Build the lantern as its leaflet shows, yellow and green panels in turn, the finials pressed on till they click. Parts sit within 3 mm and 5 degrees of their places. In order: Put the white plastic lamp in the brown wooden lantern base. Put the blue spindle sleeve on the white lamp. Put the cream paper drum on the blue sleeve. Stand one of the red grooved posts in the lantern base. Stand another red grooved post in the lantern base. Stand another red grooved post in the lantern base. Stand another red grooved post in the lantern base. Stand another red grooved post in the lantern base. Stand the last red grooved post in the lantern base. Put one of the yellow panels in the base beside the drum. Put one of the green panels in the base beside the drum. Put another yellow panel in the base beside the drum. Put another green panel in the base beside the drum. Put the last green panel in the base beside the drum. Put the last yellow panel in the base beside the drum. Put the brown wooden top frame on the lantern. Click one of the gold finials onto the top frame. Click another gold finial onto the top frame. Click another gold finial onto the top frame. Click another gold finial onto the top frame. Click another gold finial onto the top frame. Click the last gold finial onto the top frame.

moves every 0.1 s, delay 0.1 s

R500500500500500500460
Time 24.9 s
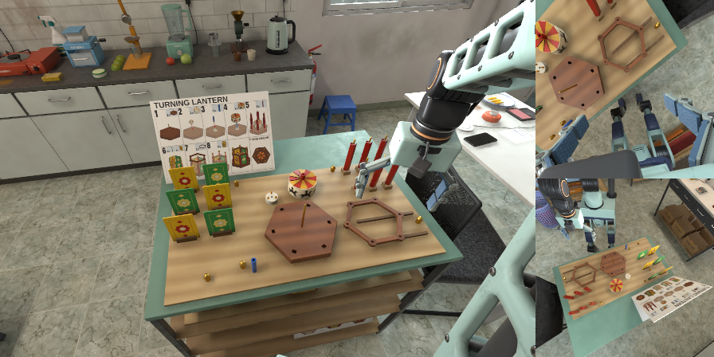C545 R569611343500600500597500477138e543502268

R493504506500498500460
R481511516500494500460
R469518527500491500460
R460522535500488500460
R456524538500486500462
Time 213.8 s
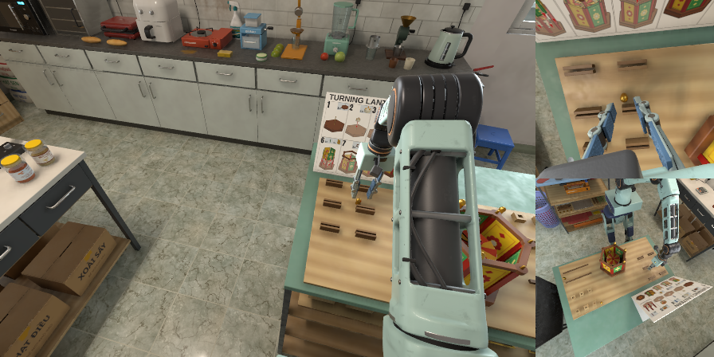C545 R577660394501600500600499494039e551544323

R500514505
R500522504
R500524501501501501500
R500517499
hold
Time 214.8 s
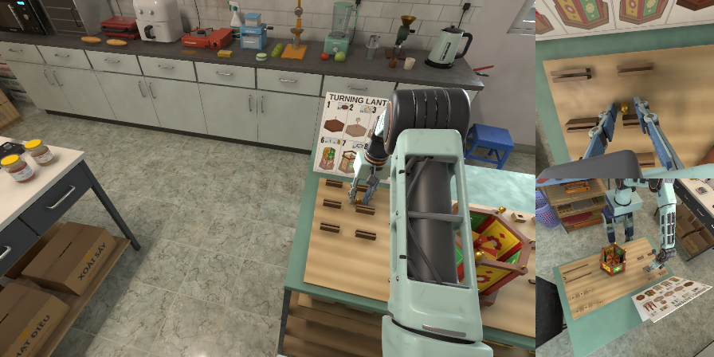C545 R577670395500600501600500494026e552550326

hold
hold
hold
hold
R500484500
R502468499
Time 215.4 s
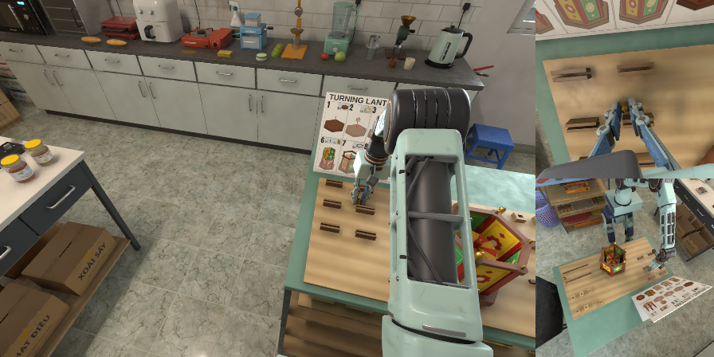C545 R577670395500600500600500494017e552549326

R510455493
R522453486
R534456480
R542464475
R544468474
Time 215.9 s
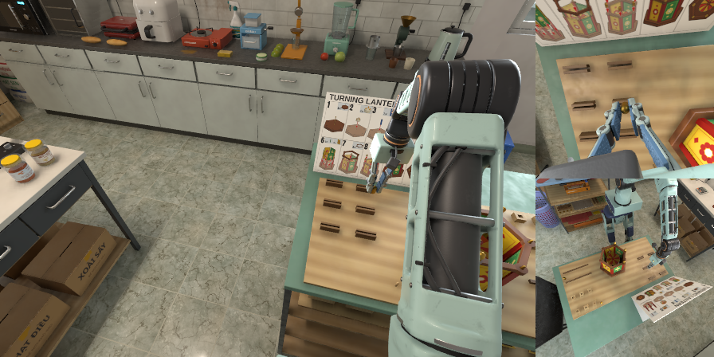C545 R588646389500600501600500494017e557534316

R545467474
R544468473
R544468473e513489484
R545467474
R545468474
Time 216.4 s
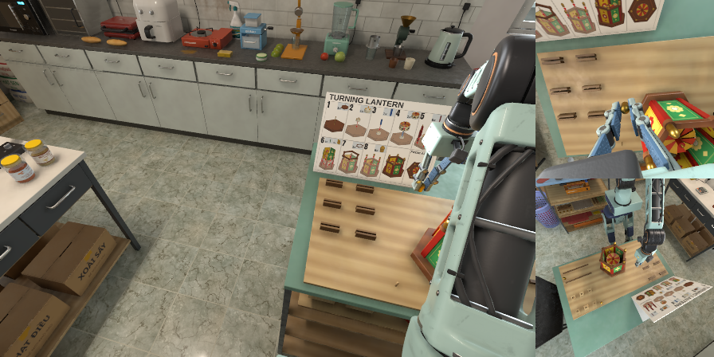C545 R613628374500600501600500494017e566527306

R548477472
R550487470
R551495470
R548500472500501500500
R535510479
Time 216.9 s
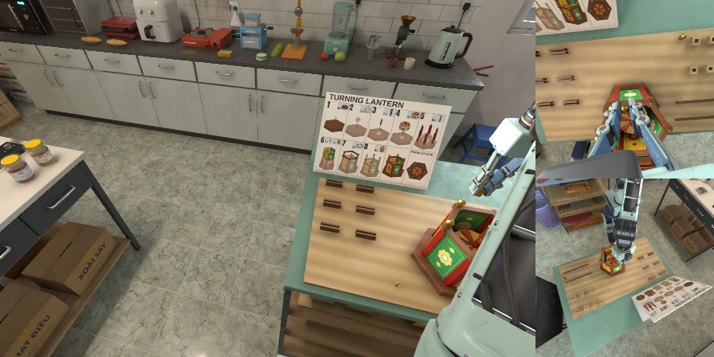C545 R640619359499600500600501494017e579529300

R520517488
R507513496
R501505500
hold
R500500500
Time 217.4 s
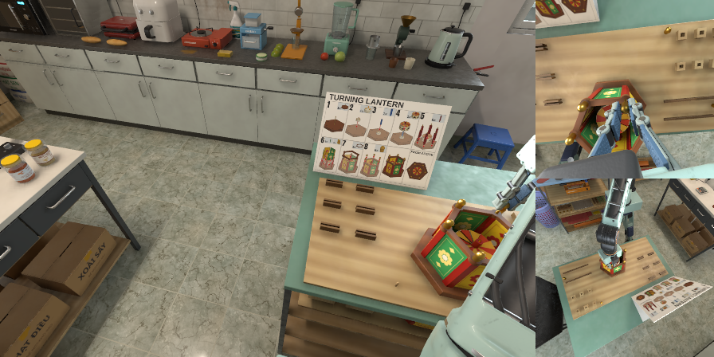C545 R648624354500600500600501493017e583531300

hold
R501501501
R502503502
R501504502
R500505501
R500505500
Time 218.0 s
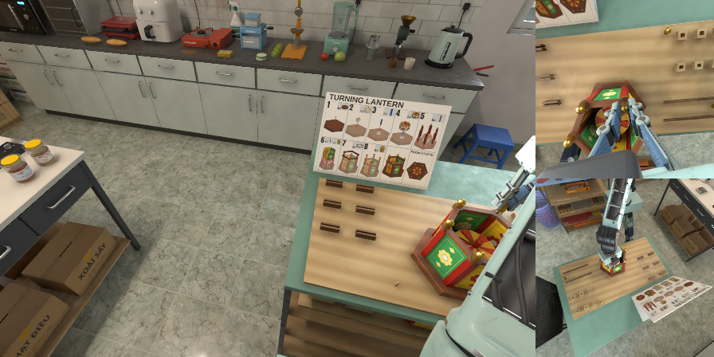C545 R648626355499600500600501493017e583532300

R500506500
R500506500
R500505500
R500503500
hold
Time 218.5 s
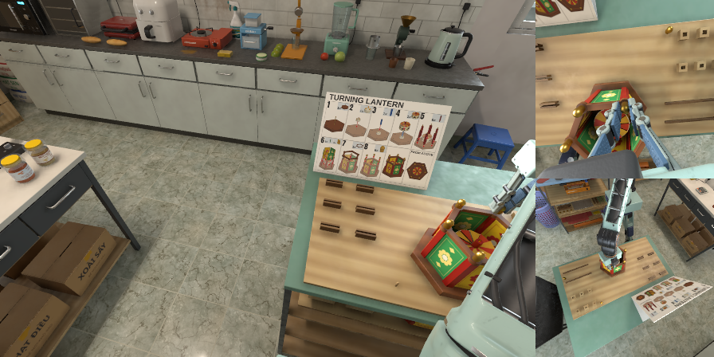C545 R648629355500600500600501493017e584533301

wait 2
R500501500
R500503500
R500506500
R500508500499499500500
R500510500
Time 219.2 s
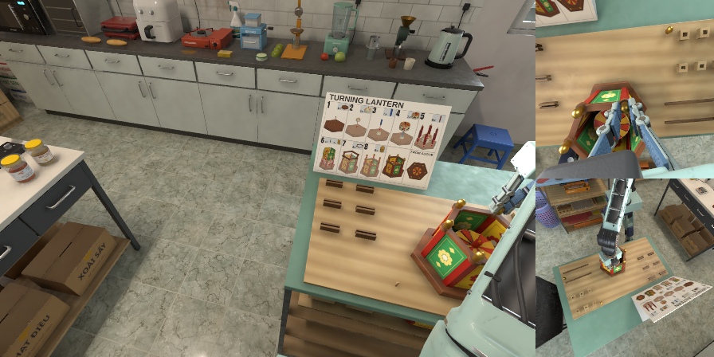C545 R649629355500600500600500494017e584533302

R500513500
R500514500
hold
hold
hold
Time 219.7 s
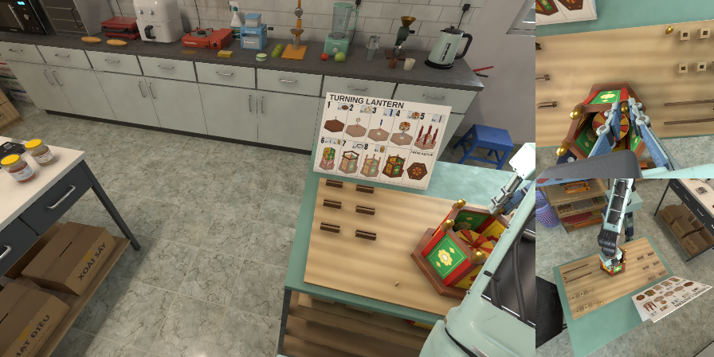C545 R649630355500600500600500494017e584534302

hold
R499505499
R499502499500500501519
R499501500
hold
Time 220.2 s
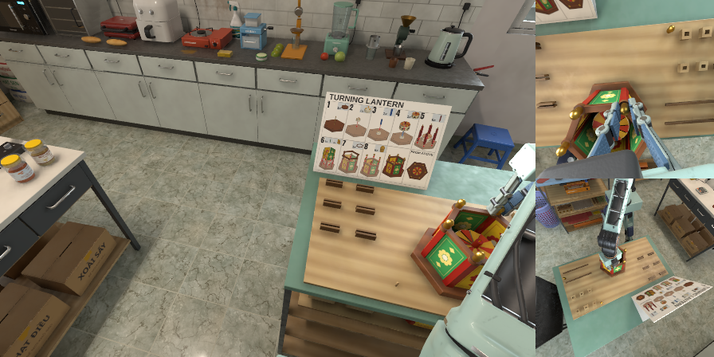C545 R648630355500600500600500494030e584533301

hold
R500499500
R500486500
R500472500
R500467500
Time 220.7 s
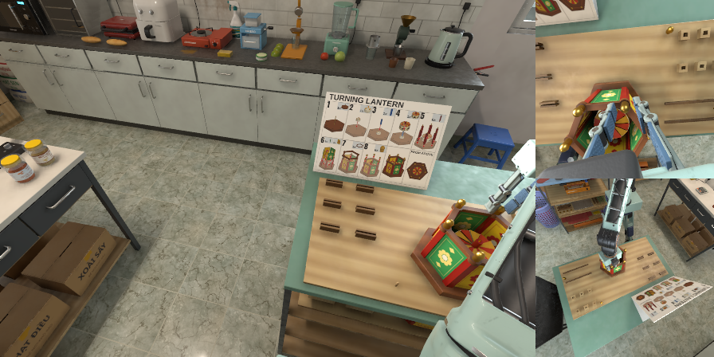C545 R648625355499600500600501494036e583532300

R501472500
R501484500
hold
hold
hold
hold
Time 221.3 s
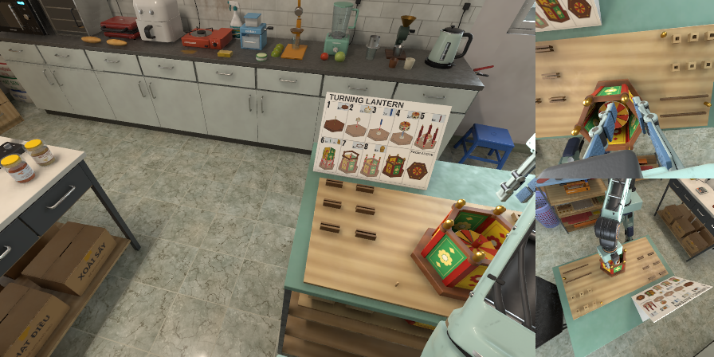C545 R648617355499600500600501494036e582530299

B500497500
B500494500
B500490500
B500488500
B500485500
B500482500
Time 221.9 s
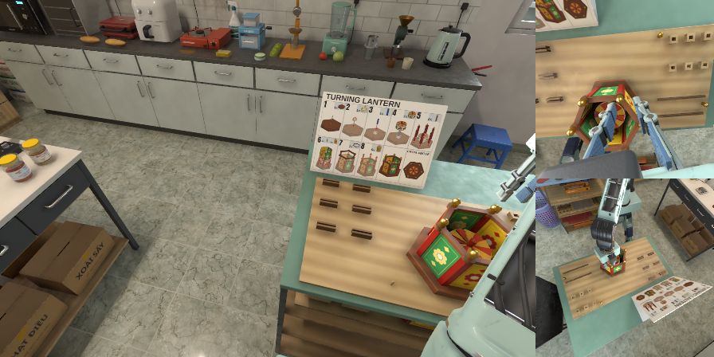C545 R648617355499600500600501494036e583530299

B500478500
B500476500
B499474500
B499472500
B500470500
